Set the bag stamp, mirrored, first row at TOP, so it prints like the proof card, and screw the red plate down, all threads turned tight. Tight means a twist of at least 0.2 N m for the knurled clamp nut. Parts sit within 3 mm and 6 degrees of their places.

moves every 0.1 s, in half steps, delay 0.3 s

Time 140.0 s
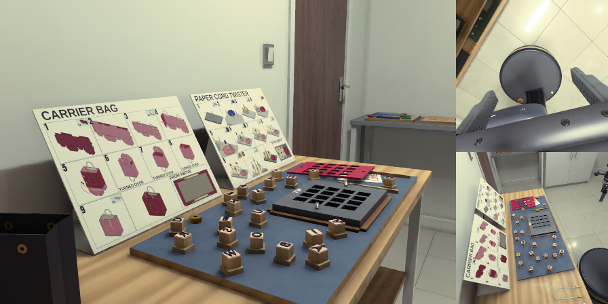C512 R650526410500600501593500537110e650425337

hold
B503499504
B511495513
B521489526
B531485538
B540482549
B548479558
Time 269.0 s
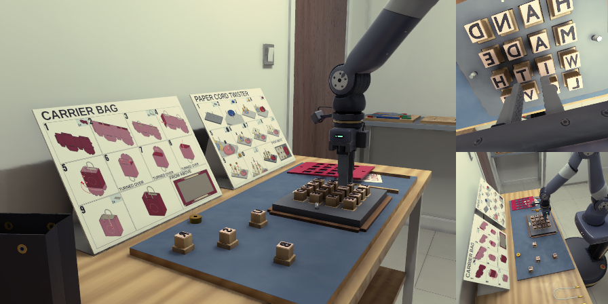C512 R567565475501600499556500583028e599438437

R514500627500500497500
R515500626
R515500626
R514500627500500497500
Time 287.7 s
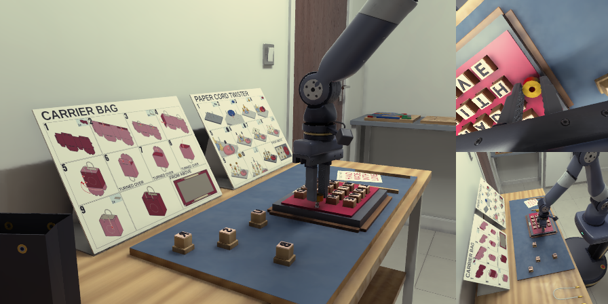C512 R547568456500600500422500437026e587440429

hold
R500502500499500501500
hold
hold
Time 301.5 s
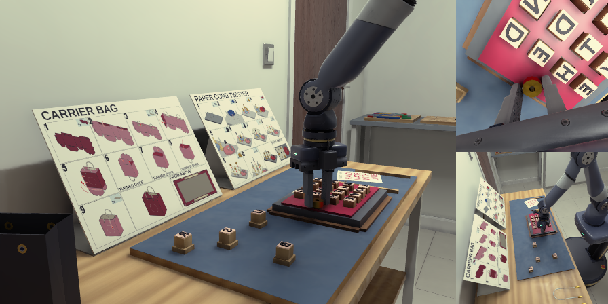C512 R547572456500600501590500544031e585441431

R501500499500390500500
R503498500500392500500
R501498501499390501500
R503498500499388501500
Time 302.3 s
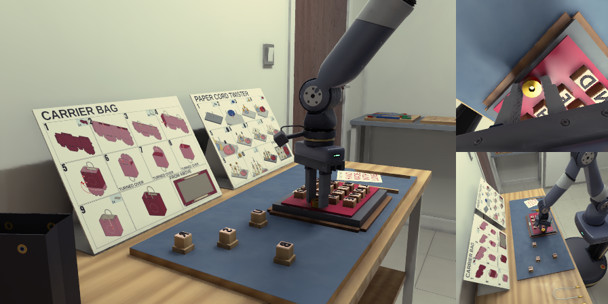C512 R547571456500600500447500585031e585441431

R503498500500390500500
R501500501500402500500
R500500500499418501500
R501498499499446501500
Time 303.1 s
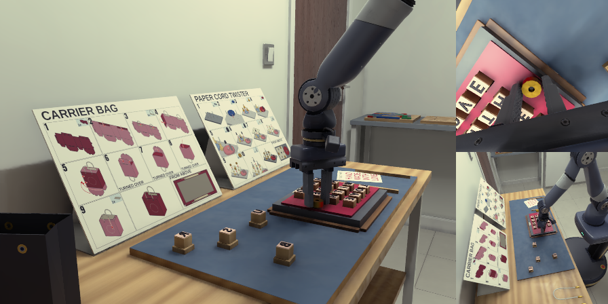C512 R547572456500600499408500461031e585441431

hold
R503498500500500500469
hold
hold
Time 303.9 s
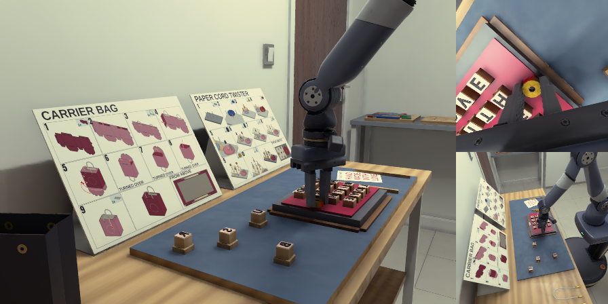C512 R547572456500600500410500456024e585441431

R500500500500542500500
R500500500500570500500
R500500500500594500500
R500500500500606500500
R500500500501608499500
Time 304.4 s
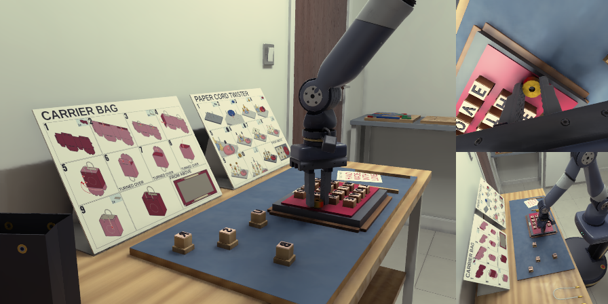C512 R547572456500600500403500476024e585441431

R501500499501608499500
R501500499501610499500
R501500499501610499500
R503500500501610499500
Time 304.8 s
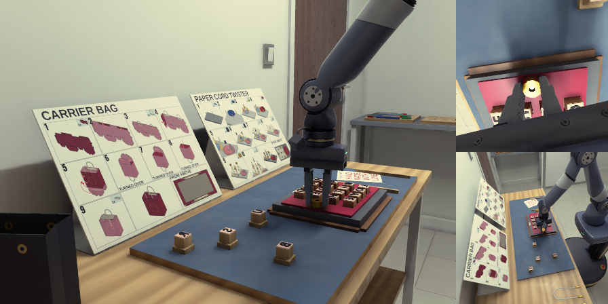C512 R547572456500600500415500553024e585441431

R503500500500610500500
R501500499500608500500
R501500499501610499500
R501500499501610499500
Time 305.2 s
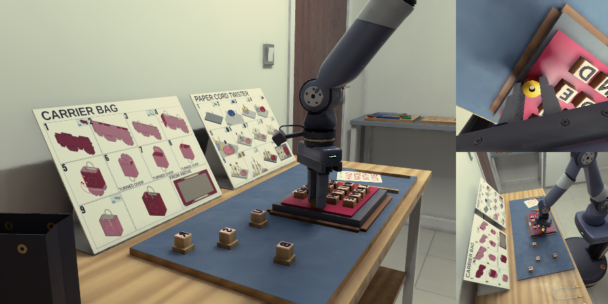C512 R547572456499600500482500598024e585441431

R501500499500610500500
R501500499500612500500
R501500499501610499500
R501500499501610499500
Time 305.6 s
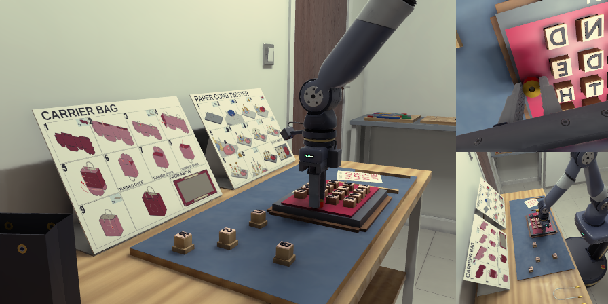C512 R547572456500600500560500580024e585441431

R501500499500610500500
R501500499500610500500
R501500499499610499500
R501500499500610497500
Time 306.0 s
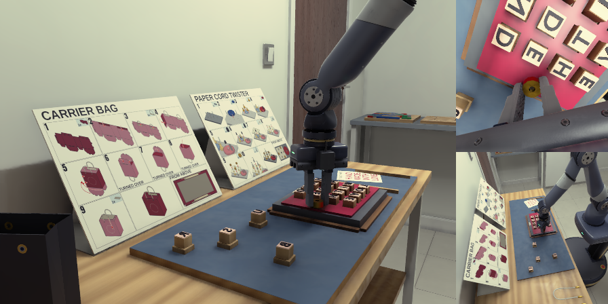C512 R547572456500600500600500509024e585441431

R501500499500610497500
R501500499500608500500
R501500499500610500500
R501500499500610500500
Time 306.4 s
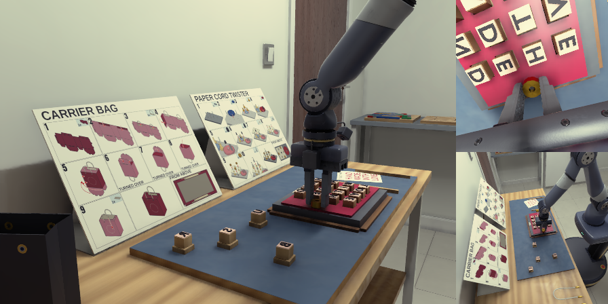C512 R547572456500600500573500432024e585441431

R501500499500600500500
R501500499500580500500
R501500499500554500500
R500500500500524500500
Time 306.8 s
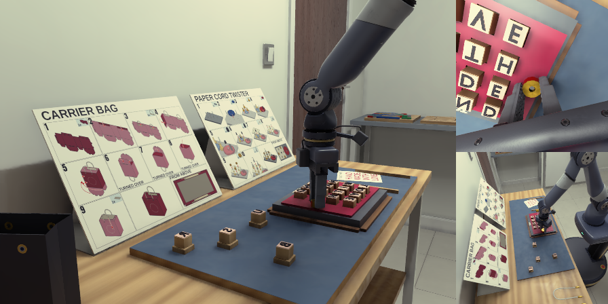C512 R547572456500600500500500400024e585441431

hold
hold
R500500500500500500510
R500500500500500500507
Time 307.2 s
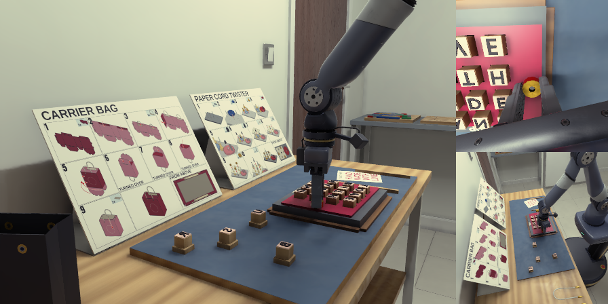C512 R547572456500600500467500405024e585441431

hold
hold
R503498500500496500500
R503498500500472500500
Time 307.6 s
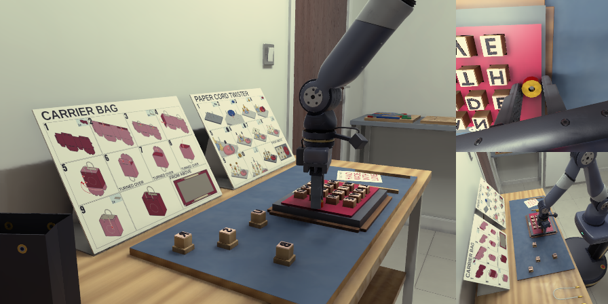C512 R547572456500600500467500406031e585442431

R501500499500444500500
R501500499500418500500
R501498501500400500500
R501498501500392500500
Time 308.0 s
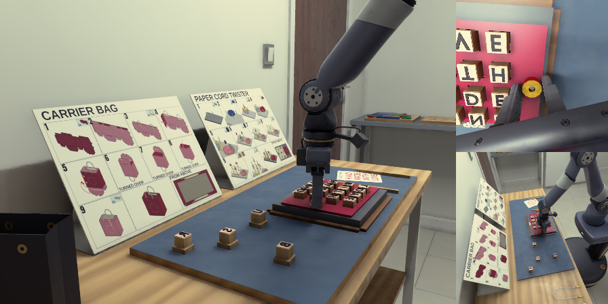C512 R547572456500600500482500402031e585441431

R500500500499392501500
R501500499499390501500
R503498500500390500500
R503498500500390500500
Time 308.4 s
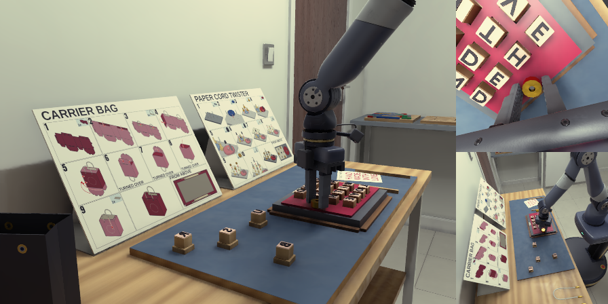C512 R547572456500600500545500411031e585441431

R500500500500392500500
R500500500499390501500
R500498500499390501500
R503498500500390500500
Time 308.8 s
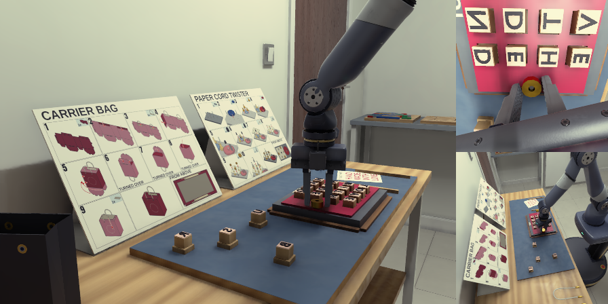C512 R547572456500600500599500483031e585441431

R503500500500390500500
R501500501500390500500
R501498501500392500500
R501498499500390500500
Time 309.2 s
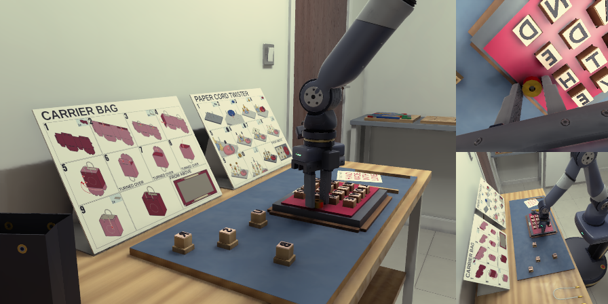C512 R547572456500600500578500562031e585441431

R501500499499390501500
R500500500499392501500
R501498501500392500500
R503498500500390500500
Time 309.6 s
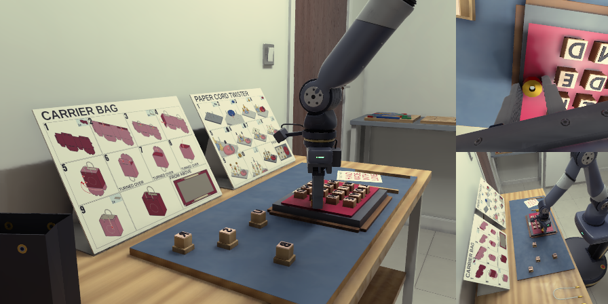C512 R547572456500600500507500600031e585441431

R501500499500392500500
R501500499500390500500
R500500500500390500500
R501498501499392501500
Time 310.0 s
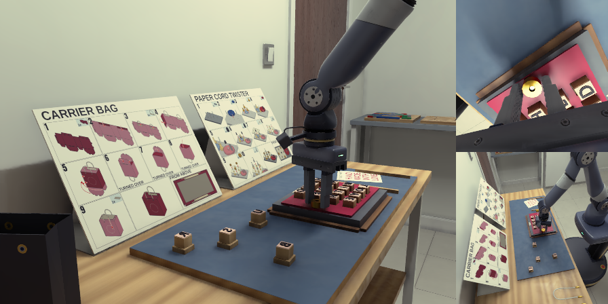C512 R547572456500600500439500579031e585441431

R503498500499392501500
R503498500500410500500
R500500500500428500500
R500500500500460500500
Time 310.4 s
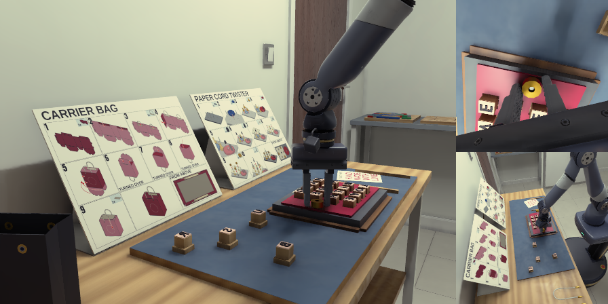C512 R547572456500600500400500499031e585442431

hold
hold
hold
R503498500499500501469
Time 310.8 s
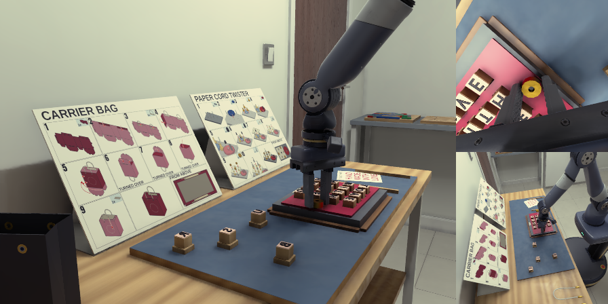C512 R547572456500600500410500456031e584442431

hold
hold
hold
R500500500500514500500
R500500500501542499500
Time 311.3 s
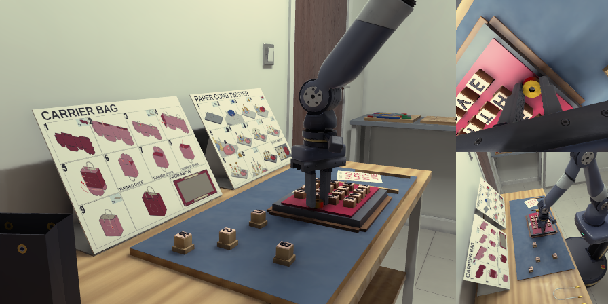C512 R547572456500600499410500456024e585442431

R500500500501570499500
R500500500501594499500
R500500500501606499500
R501500501501608499500
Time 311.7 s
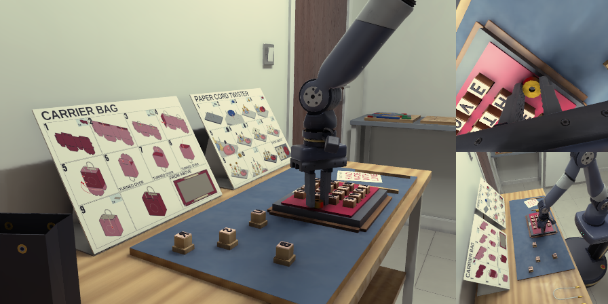C512 R547572456500600499405500469024e585442431

R501500501501610499500
R503500500501610499500
R503500500501610499500
R503500500500608497500
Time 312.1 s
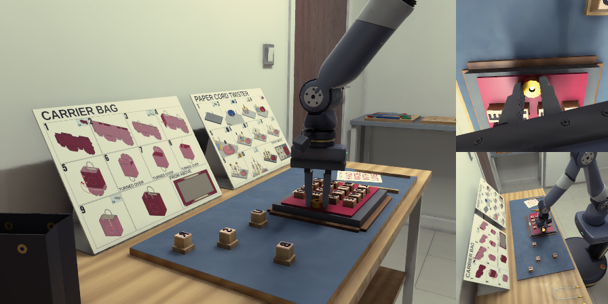C512 R547572456499600500410500544024e585441431

R503500500500608497500
R503500500500610497500
R501500499501610499500
R501500499501608499500
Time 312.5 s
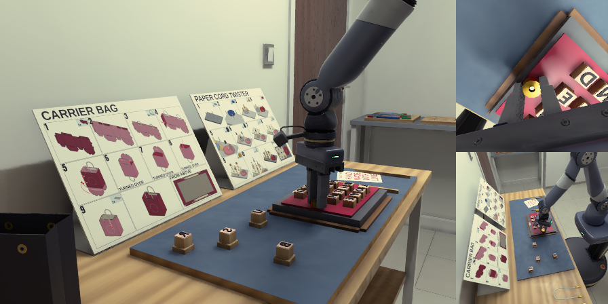C512 R547572456499600500462500593024e585441431

R501500499500608500500
R501500499500610500500
R501500499501610499500
R501500499501610499500
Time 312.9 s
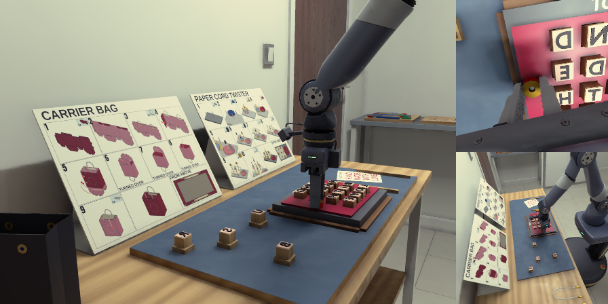C512 R547572456500600500552500586024e585442431

R501500499500610500500
R501500499500610500500
R501500499500610500500
R501500499500610500500
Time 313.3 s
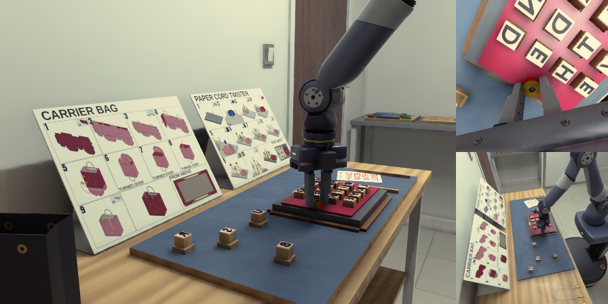C512 R547572456500600500598500519024e585442431

R501500499500592497500
R501500499499564499500
R501500499500544500500
R501500499500538500500
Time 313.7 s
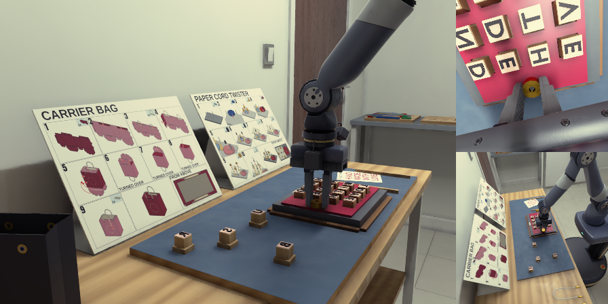C512 R547572456500600500580500440024e585442431

R501500499500536500500
R501500499500536500500
R501500499500552500500
R501500499500582500500
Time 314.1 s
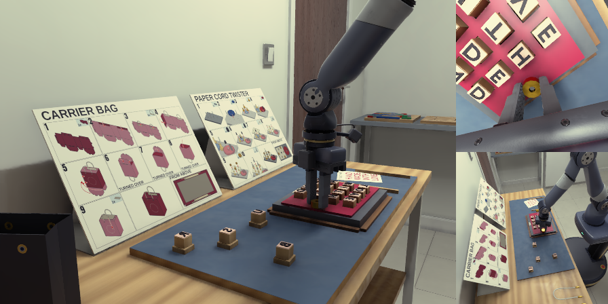C512 R547572456500600500554500416024e585442431

R501500499500594500500
R500500500500582500500
R500500500500554500500
R500500500500524500500
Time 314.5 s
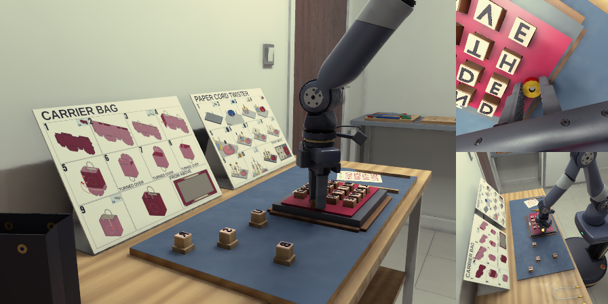C512 R547572456500600500509500400024e585442431

hold
hold
R500500500500500500510
R500500500500500500507
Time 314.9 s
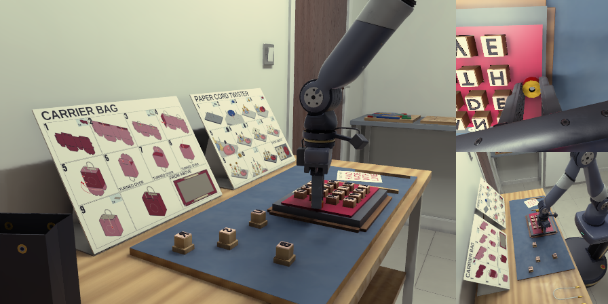C512 R547572456500600500468500405024e585442431

hold
hold
R503498500500496500500
R503498500500472500500
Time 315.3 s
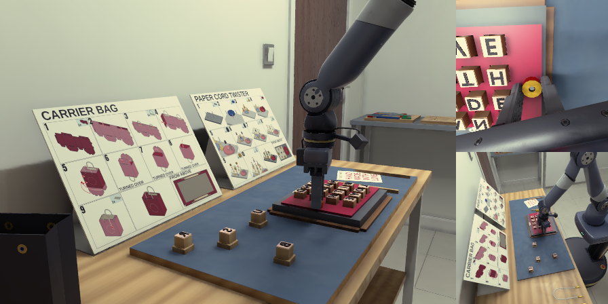C512 R547572456500600500467500406031e585442431

R501500499500442500500
R501500499500416500500
R500498500500396500500
R501498501500390500500
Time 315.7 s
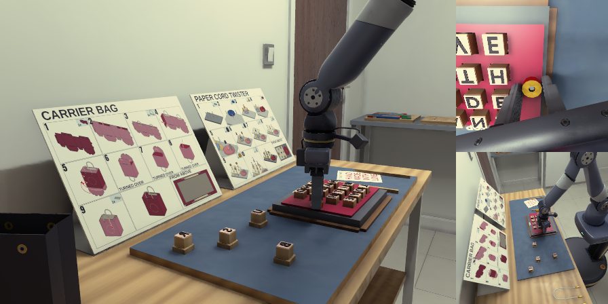C512 R547572456500600500476500403031e585442431

R503500500499390501500
R503500500499388501500
R501498501500388500500
R500498500500390500500
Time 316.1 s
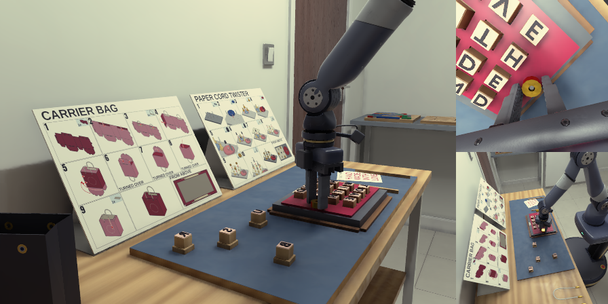C512 R547572456500600500547500412031e584442431

R501500499500388500500
R501500499500388500500
R501498501499388501500
R501498501499388501500
